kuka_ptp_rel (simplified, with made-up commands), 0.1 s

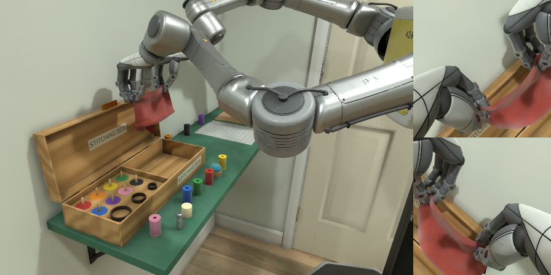R joints 104 37 -99 76 -115 56 -102, 776 -37 259, 18 -1 -98, 98 -6 18, 0, tips 18 48 133, 25 60 136, 6 58 135, -11 53 131. L joints 63 34 -42 86 48 -68 26, 813 95 264, 15 -8 -99, -87 46 -17, 0, tips 18 -48 132, 24 -63 135, 6 -59 135, -11 -58 131. Torso joints 741. Base. Camera 490 875 498, 14 -91 -39, -99 -17 3

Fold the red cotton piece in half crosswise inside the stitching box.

; hold
